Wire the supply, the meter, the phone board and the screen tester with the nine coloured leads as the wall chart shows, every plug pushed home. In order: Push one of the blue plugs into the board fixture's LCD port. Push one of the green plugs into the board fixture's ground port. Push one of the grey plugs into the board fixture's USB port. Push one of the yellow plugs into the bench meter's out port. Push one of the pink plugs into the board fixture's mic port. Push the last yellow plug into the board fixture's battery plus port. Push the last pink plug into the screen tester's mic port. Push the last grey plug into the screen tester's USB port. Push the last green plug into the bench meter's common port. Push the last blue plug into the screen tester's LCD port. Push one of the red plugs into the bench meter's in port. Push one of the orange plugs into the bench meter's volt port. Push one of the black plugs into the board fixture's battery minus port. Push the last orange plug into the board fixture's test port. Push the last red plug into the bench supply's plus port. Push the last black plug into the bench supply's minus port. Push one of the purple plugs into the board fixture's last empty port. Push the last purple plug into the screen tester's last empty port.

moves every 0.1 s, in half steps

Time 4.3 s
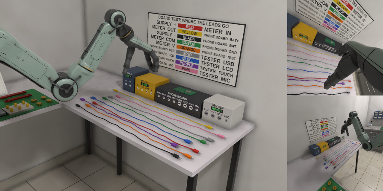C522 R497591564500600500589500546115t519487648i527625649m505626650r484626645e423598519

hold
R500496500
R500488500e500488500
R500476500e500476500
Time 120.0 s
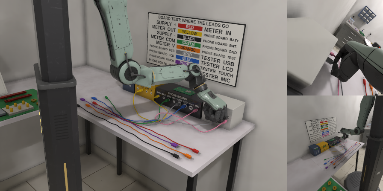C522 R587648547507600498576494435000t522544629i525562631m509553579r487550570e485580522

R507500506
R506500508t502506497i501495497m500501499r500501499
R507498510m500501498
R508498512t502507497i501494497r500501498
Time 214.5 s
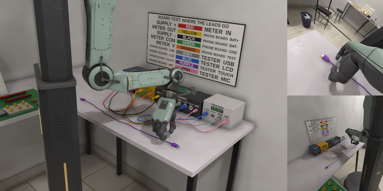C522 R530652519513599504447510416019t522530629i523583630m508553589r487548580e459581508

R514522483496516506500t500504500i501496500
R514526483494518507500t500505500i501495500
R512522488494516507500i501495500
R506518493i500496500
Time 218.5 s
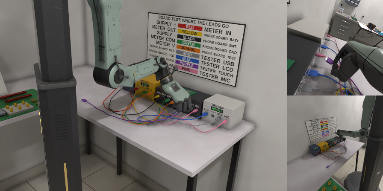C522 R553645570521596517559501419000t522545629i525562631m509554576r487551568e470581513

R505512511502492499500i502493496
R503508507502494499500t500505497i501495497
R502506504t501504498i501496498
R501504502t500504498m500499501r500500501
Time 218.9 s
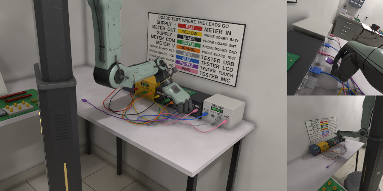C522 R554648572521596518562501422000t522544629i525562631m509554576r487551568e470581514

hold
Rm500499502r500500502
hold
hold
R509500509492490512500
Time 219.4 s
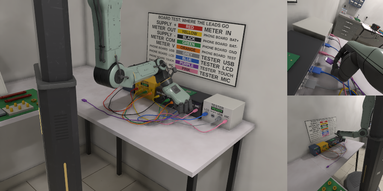C522 R554648572521596518562501422000t522544629i526562631m509553578r487551570e470581514

R517500519485482526500
R520500520482480528500t501505498r500499500
R516500517485482524500
R512498512491490515500
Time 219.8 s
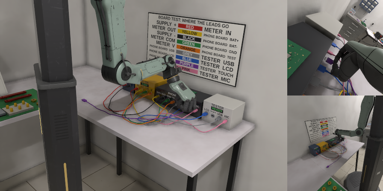C522 R556648575500600508572505431000t522545629i526562631m509553578r487551570e477581522

R506498508
R504498505
R505500506499500498500
R506500508i501495497
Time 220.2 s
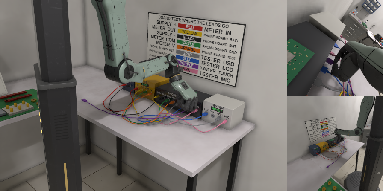C522 R557648576498600506573505432000t522545629i525562631m509553578r487550570e479580525

R508500507t501506497i501494496m500501499r500501499
R509498509t501507497m500501498r500501498
R510498513t502508496i501493495
R511498515i501492495
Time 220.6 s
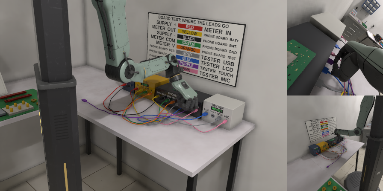C522 R558648577498600506573505432000t521545629i525563631m509554577r487551568e480580526

R511498515t503509496
R513498518
R513498520m500500499
R513498518
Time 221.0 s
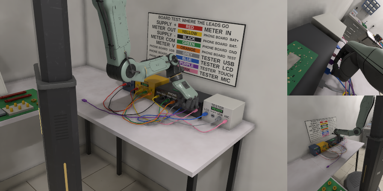C522 R559648578498600505573505432000t521545629i525563632m509554576r487551568e481580527

R513498520
hold
hold
R506500508t503506496i502493495m500500501
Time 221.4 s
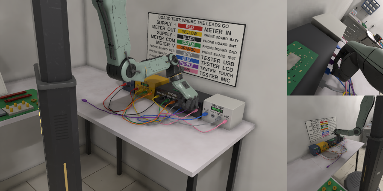C522 R559648578498600505572505431000t520545629i525563632m509554575r487551568e481580527

R500500500500500500500t502497498i500504498m500499506r500498505
R498500496t501488501i498515499m499499507r500499506
R496496495t501487500i498518500m499498510r500497509
R488476492500498500500t500488501i497519501m500499509r500499508
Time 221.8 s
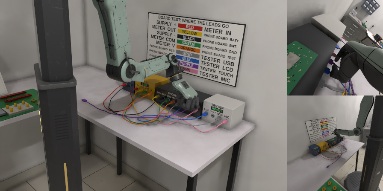C522 R558648578499600505573505431009t522536629i524576630m508552583r487549574e480580526

R477454493500494500500i499509500m500500506
R444446503500484500500t500497500i500502500r500500502
R411452516500474500500
R391472525498466501500i500498500
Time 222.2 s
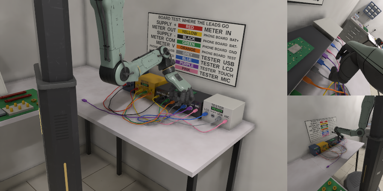C522 R546637579499600505580504440019t522530629i523584630m508552589r487548580e473581518

R383492528498462501500
R384502530500460500500
R387504531500462500500
R387504531501462502500
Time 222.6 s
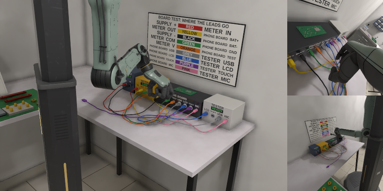C522 R521636585499600503594502466018t522530629i523582630m508552589r487548580e467581507

R389502532501464502500
R390502529501464502500
R390500529501464502500
R390502529499462503500
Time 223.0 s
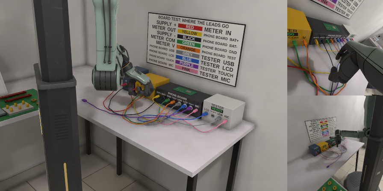C522 R497636591499600503600501492018t522530629i523582630m508552589r487548580e469581502

R389502532499462503500
R386504534501462502500
R381508533501460502500
R381510533501460502500
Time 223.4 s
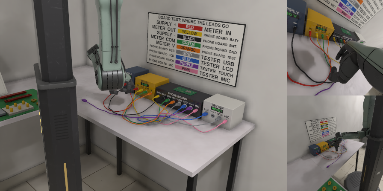C522 R472637598500600502598500522018t522530629i523582630m508552589r487548580e471581505

R381514533502460504500
R381522533500460504500
R384530534499462503500
R395536530501466502500
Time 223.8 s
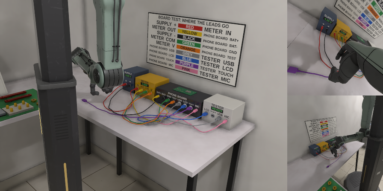C522 R446642606500600502587499549018t522530629i523582630m508552589r487548580e468581514

R414538523501472502500
R438536517501478502500
R459528512502486504500
R476520506502492504500
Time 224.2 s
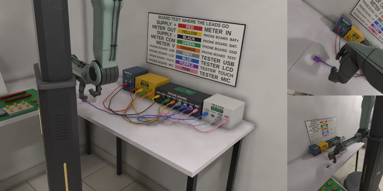C522 R432649610499600502578499563018t522530629i523582630m508552589r487548580e464581519

R488510503501494502500
R496504500
hold
R500500500
hold
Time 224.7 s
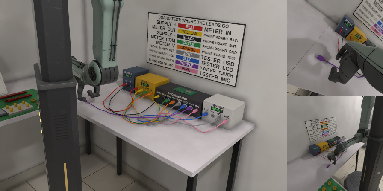C522 R430651610499600502576499565018t522530629i523582630m508552589r487548580e463581519

hold
R490514517500502500500t500503500i500497500
R480526533t500505500i501495500
R479530536498502501500
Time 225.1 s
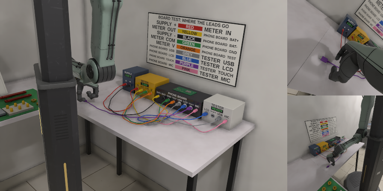C522 R427654615499600502577500564013t522533629i523579630m508552589r487548580e460580523

R482528528i501495500
R489520516t500502500i500495500
R497514503i500495500
R502508499t500502500i500495500
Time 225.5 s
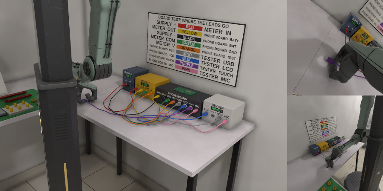C522 R425659617498600501577500564008t522536629i524573630m508552589r487548580e456579528

R500504500t500503500i501495500
Rt500504500i501495500
R500502500500502500500i501495501
Rt500503500i500496501
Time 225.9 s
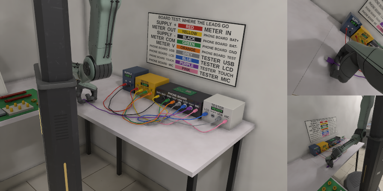C522 R425659618498600502578500563001t522540629i525567631m508552589r487548580e456579528

Rt500504500i500495500
Rt500505500
Rt500505500
Rt500500499i500499500
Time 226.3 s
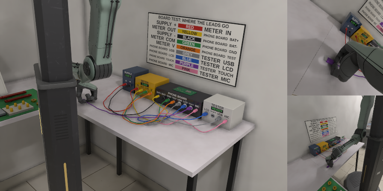C522 R425659618498600502578500563000t522544629i525564631m508552589r487548580e456579528

Rt501503498i501497498m500500499r500500499
Ri501496498m500500497r500500497
R500496500m500500496r500500496
R501488497m500500496
R502476499501506502500t500504499i500497499m500500497r500501497
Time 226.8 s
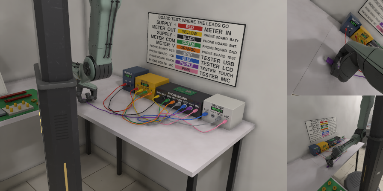C522 R425658617498600502578500563000t523544628i526562630m508552585r487548576e457579528

R505464498503514501500m500500496r500501497
R520448491503524501500t500503499m500500496r500500497
R538438481503530501500r500501497
R566440471503534503500t501504498i501496498m500500497r500501497
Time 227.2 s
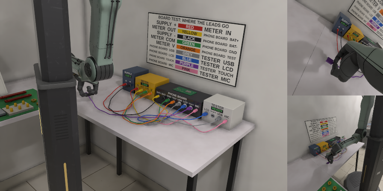C522 R430647615497600505587500549000t522544629i525562630m508552581r487549572e459580526

R591448459503534501500t501505497m500501497r500501497
R606464453503532501500i501495497m500501497r500501497
R609480451502532499500t500507497i501493497m500501498
R611488448502534499500i501493496m500501498r500501499
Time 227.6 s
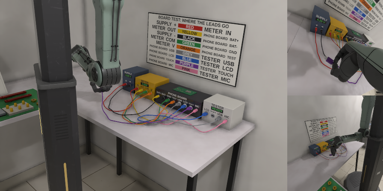C522 R451638606497600508596501526000t522544629i525562631m508554577r487551568e467581515

R611492450504534498500t501508496
R613496449504534498500i502492496r500501499
R613496449501534497500
R613498449501534497500
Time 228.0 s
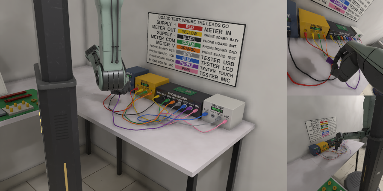C522 R476637595498599511600502501000t523544629i527562631m508554576r487552567e472581502

R611498450503534497500
R608500452503532497500
R604500453502532495500
R600500453502532495500
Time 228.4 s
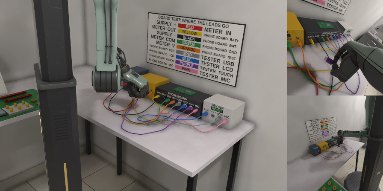C522 R500637585501599512597502477000t523544629i527562631m508554576r487552567e469580495

R599500456503530497500
R599502456502528495500
R597504457502530495500
R597504457500530496500
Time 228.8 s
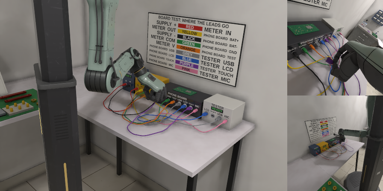C522 R521637575505599514590502456000t523544629i527562631m508554576r487552567e463580495

R600504455502528495500
R602508454504526494500
R603510452504526494500
R603512452503526492500
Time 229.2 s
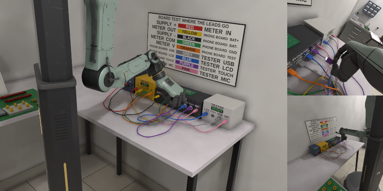C522 R544639565509598515579502439000t523544629i527562631m508554576r487552567e462581502

R598514454503524492500
R590518457503520492500
R578520463503516492500
R567520468503512492500
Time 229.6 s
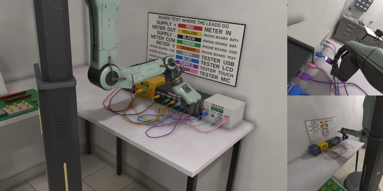C522 R564642556515597517569502428000t523544629i527562631m508554576r487552567e466581510

R556518473502510495500
R545518478502510495500
R533516485
R524516489501504497500
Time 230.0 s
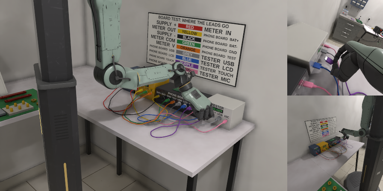C522 R574646552519597518564501423000t523544629i527562631m508554576r487552567e470581513

R516512493501504497500t500508497i499493496
R511508495t500506498i499495497
R506506495499502498500t501505498i500496497m500500501r500499501
Rm500499502r500499502
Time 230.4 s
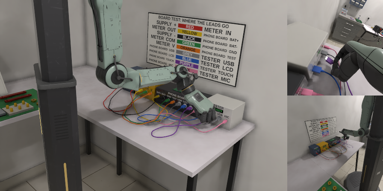C522 R577648550521596518563501422000t522544629i525562631m508554576r487552567e472581514

hold
R500500500
hold
hold
R510498508489490516500
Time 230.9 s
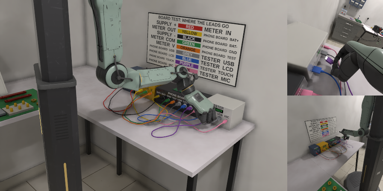C522 R577649550519597517563501423000t522544629i525562631m508553578r487551569e472581514

R518496516478478530500
R522494521475474531500m500500501r500500501
R519498518475478527500
R512498512485488515500
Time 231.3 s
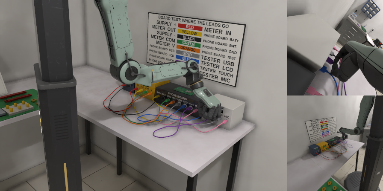C522 R580648554497600500575502434000t522544629i525562631m508553578r487551570e484580522

R506498508
R505498506t501506497i501495497r500500499
R507498506500500500500i501494497m500500499
R508498507t501507496i501493496m500501498r500500498
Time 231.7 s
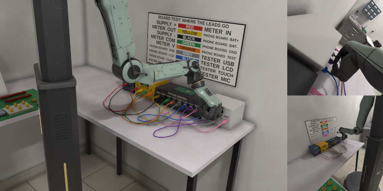C522 R581648554496600499575503434000t522544629i525562631m508553578r487551569e486579524

R509498509t501508496
R509498511t502509496i502492495r500501499
R510498513m500500499
R510498513
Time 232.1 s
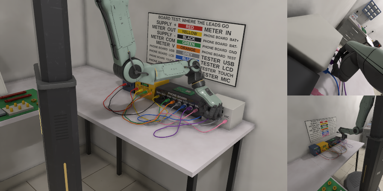C522 R581648555495600499575503434000t521545629i526562631m508554576r487552568e488579525

R514498516
R515498519
R513496520
R513498520
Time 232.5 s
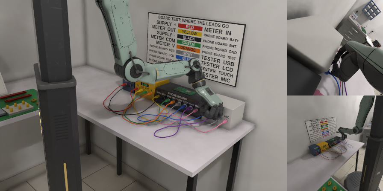C522 R582648556495600499575502434000t521545629i526562632m508554576r487552568e489579526

R516498521
R516498521
hold
R516498521
hold
R515498519
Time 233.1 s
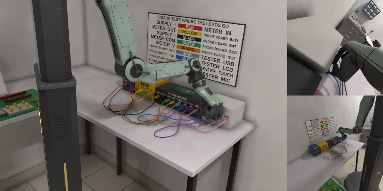C522 R582648556496600499575502434000t520545629i526562632m508554576r487552568e489578526

R509500509t503503498i500497497m500499503r500499502
R502500499500500500500t502493500i498510499m500500507r500499506
R498500496t502487499i498518500m500499512r500496509
R495496494t500485500i497520500m500499509r500497508
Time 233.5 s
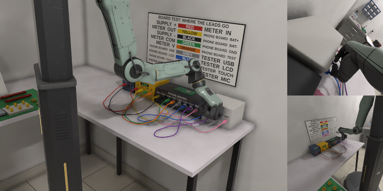C522 R582648556496600499575502434004t522539629i525572631m508553583r487550574e488579525

R490472492m500499506r500499506
R483444492t500496500i499504499
R467420504502498499500
R451406518503496497500
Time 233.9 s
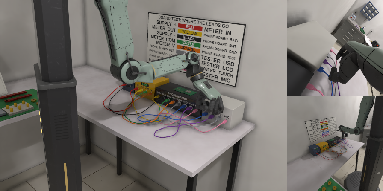C522 R578637555496600500575502434019t522530629i523583630m508552589r487549579e484580523

R432404530505494496500
R418410541506492495500
R404428550508490494500
R394448556510488493500
